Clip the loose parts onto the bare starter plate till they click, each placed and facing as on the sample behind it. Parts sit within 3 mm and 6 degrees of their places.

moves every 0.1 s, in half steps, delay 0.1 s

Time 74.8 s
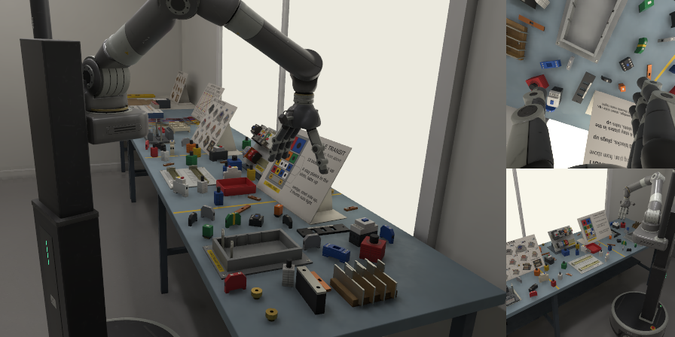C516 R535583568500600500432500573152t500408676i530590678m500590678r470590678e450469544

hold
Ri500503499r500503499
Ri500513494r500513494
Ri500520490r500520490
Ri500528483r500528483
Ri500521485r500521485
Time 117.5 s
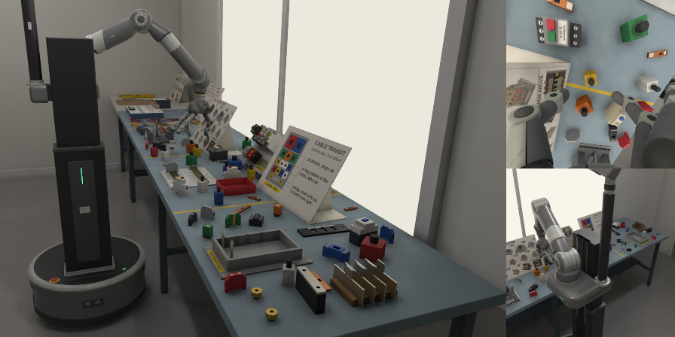C516 R424615811495600496418493443076t500449676i530624657m500549678r470624657e354479818

B552500499
B549500498
B545500498
B541500499
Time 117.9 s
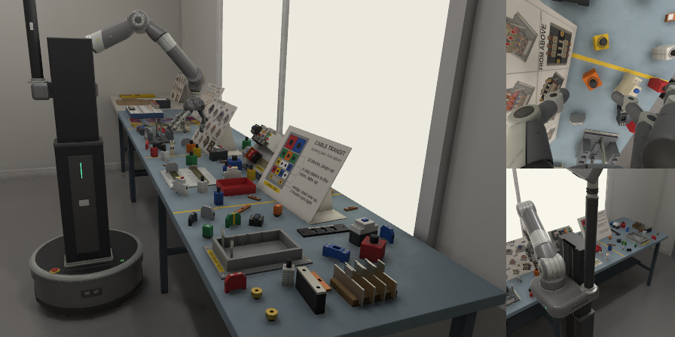C516 R416615831495600496418493443076t500449676i530624657m500549678r470624657e346479838

B538500499
B534500499
B530500499
B527500499
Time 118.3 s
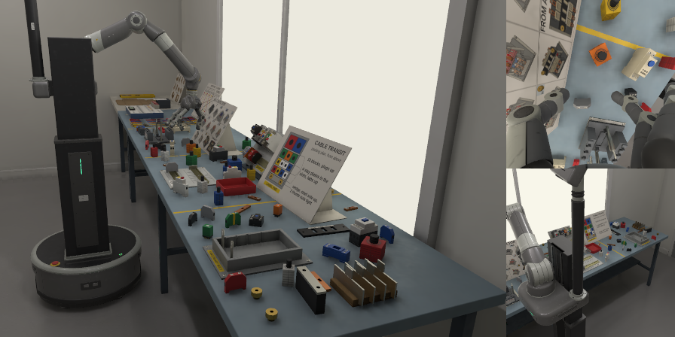C516 R410615846495600496418493443076t500449676i530624657m500549678r470624657e341479852

B523500499
B518500500
B513500500
B510500500
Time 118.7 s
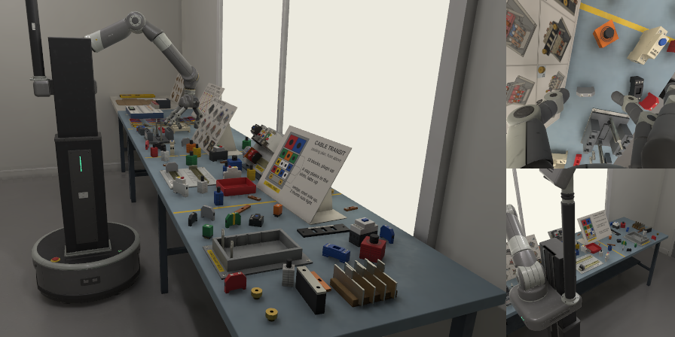C516 R406615854495600496418493443076t500449676i530624657m500549678r470624657e337479860

B506500500
hold
hold
hold
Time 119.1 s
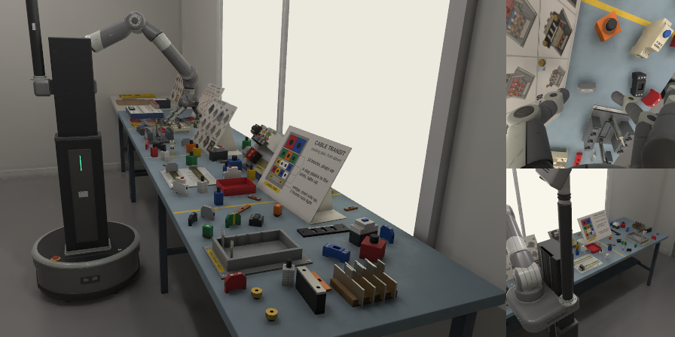C516 R406615856495600496418493444076t500449676i530624657m500549678r470624657e337479861

hold
hold
hold
hold
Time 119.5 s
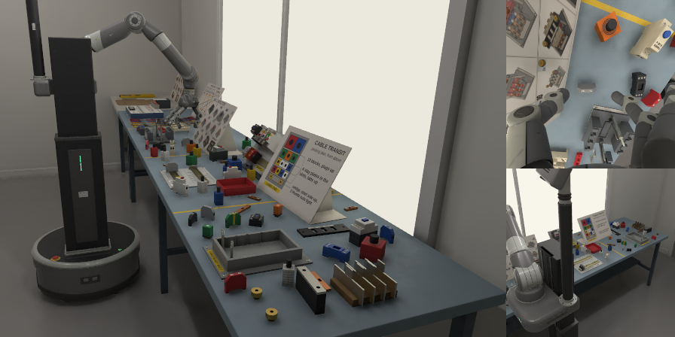C516 R406615856495600496418493443076t500449676i530624657m500549678r470624657e337479861

hold
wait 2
R496516505
R492536513500498500500
R489558522500494500500
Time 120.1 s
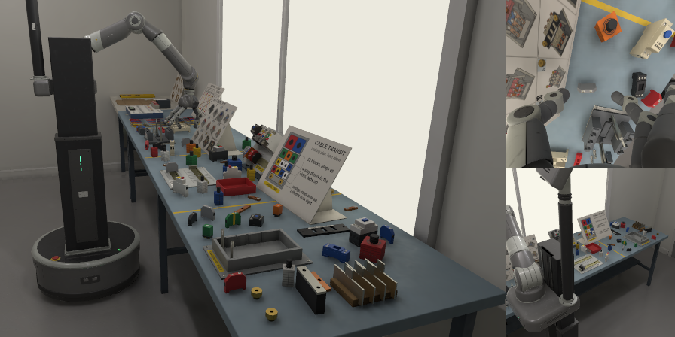C516 R405618857494600496418493443076t500449676i530624657m500549678r470624657e338481862

R485570527500492500500
R487572523
R491566516500498500500
R496554508e514536500
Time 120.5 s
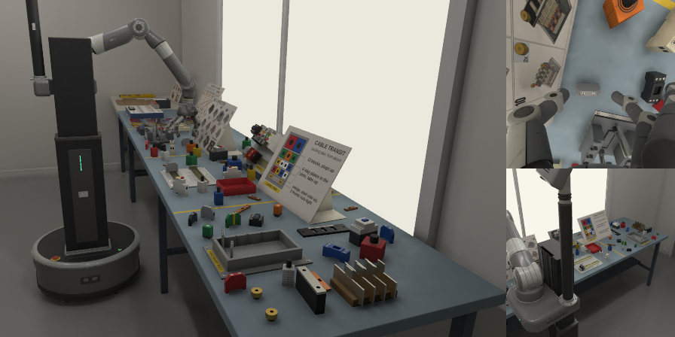C516 R402633862494600496420493440076t500449676i530624657m500549678r470624657e342491866

R498538501
R499520498
hold
hold
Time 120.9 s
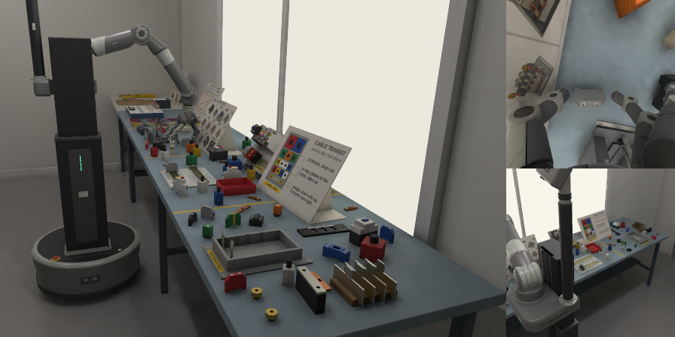C516 R402640862494600496420493440076t500449676i530624657m500549678r470624657e343495865

hold
hold
Rt500508500m500492500
Rt500512500m500488500
Rt500512500m500488500
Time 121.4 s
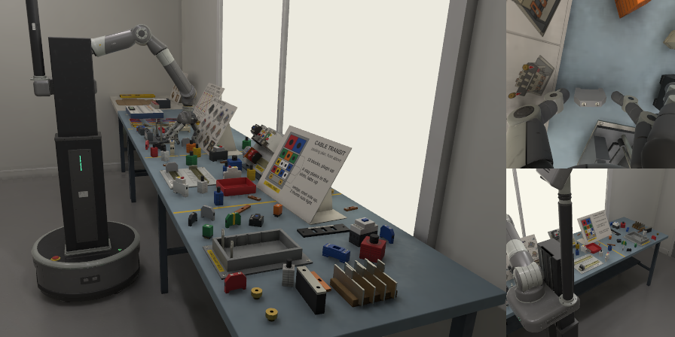C516 R402640862494600496420493440070t500452676i530624657m500545678r470624657e343495865

Rt500501500m500498500
Rt500510498i500497503m500484496r500497503
Rt500524493i500494505m500465488r500493506
Rt500537487i500493506m500449476r500493506
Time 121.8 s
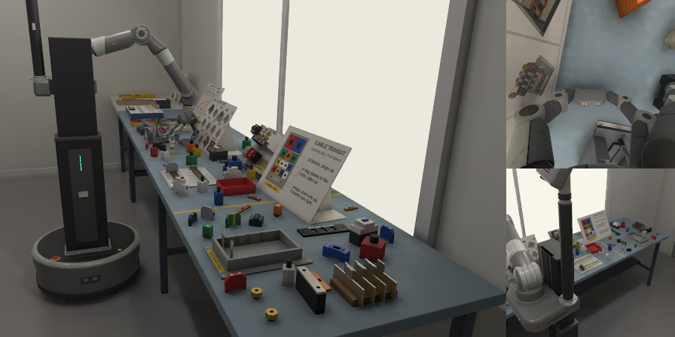C516 R402640862494600496420493440050t500461675i530622659m500534677r470622659e343495865

Rt500538486i500492506m500448475r500492506
Ri500492506m500449476r500492506
Rt500534488i500492506m500451478r500492506
Rt500532489i500492505m500454480r500492505
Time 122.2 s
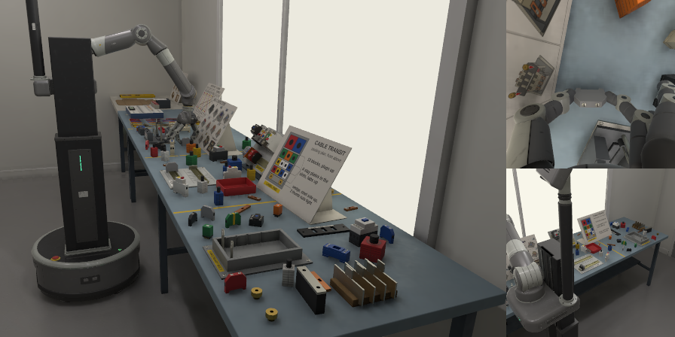C516 R402640862494600496420493440049t500462675i530614666m500534677r470613666e343495865

Rt500531490i500492505m500455481r500492505
Rt500530490i500492505m500456482r500492505
R500488500t500530491i500492505m500457483r500492504
R500468500t500529491i500492504r500494503
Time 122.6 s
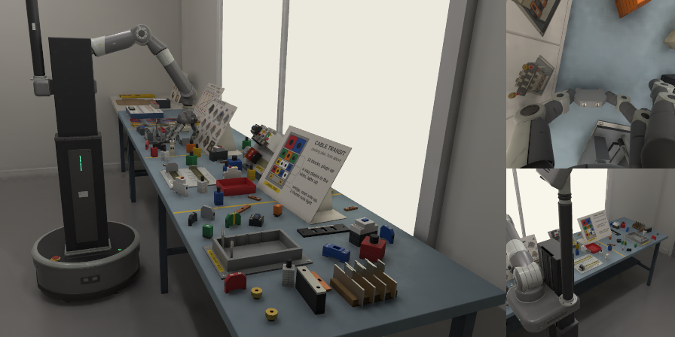C516 R402639862494600496420493440049t500462675i530603673m500534677r470602673e343494865

R498442501i500495502r500496502
R495416503i500497501r500495502
R490398514500494500500i500497501m500458483e462426502
R479394529498482501500e453420506
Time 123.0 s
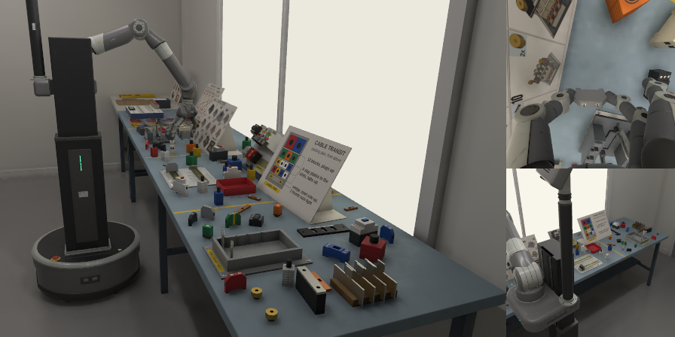C516 R401625863495600496421494439049t500462675i530597675m500534677r470597675e337481865

R463404552498474501500
R449424574498468501500
R438450586499462503500
R433472594501458502500e454462529
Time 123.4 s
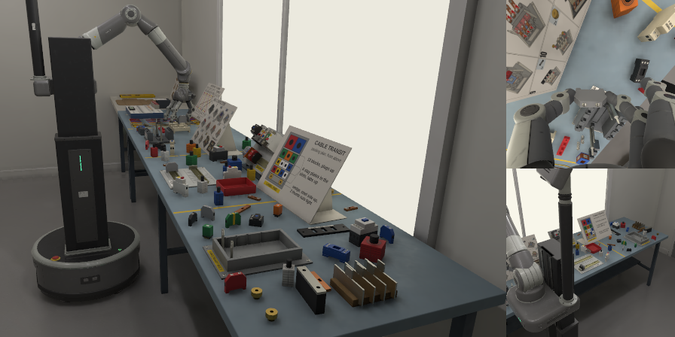C516 R392606876496600495436493424049t500462675i530595676m500534677r470595676e324466871

R430488599500454500500e460472530
R428496597498452501500
R428500600499450503500
R428502600501448502500
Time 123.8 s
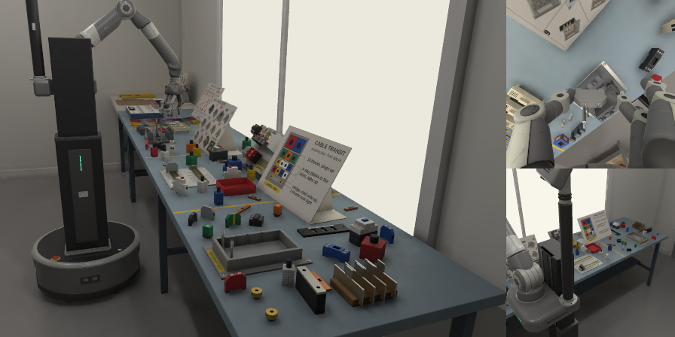C516 R377603898498600493467493406049t500462675i530595676m500534677r470595676e316461879

R428500597501446502500e470492530
R428500597501444502500e473494528
R430500599500442500500e474498532
R430500599500440500500
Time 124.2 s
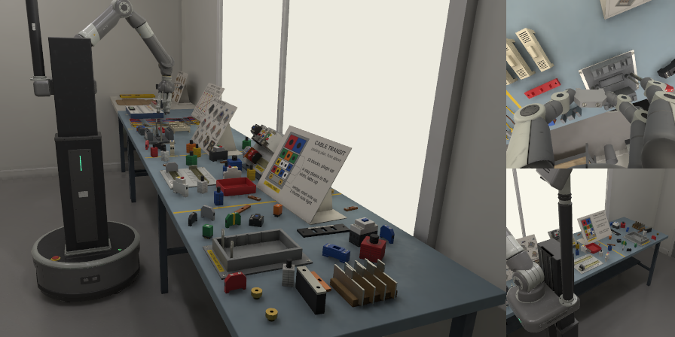C516 R361604920500600493509493401049t500462675i530595676m500534677r470595676e309460886

R428500597501440502500
R428500597501440502500
R430500599503440501500
R430500599503440501500e481514532
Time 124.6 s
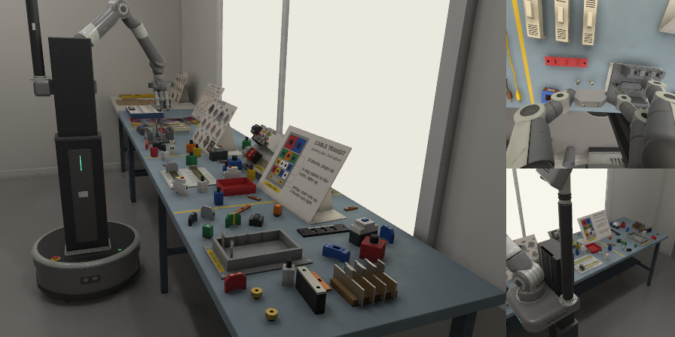C516 R343604945503600494559494419049t500462675i530595676m500534677r470595676e303461894

R430500596500440500500e485518535
R430500596500442500500e484520537
R430500599503444501500e483524538
R428502597501444502500e481528540
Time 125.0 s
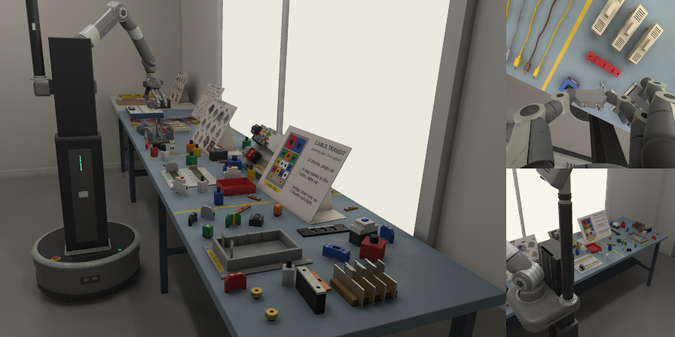C516 R329604964505600496586494449049t500462675i530595676m500534677r470595676e299466903

R428500597501446502500e480532542
R428500597503448501500e480534542
R430500596502450499500e479540543
R430500596500452500500
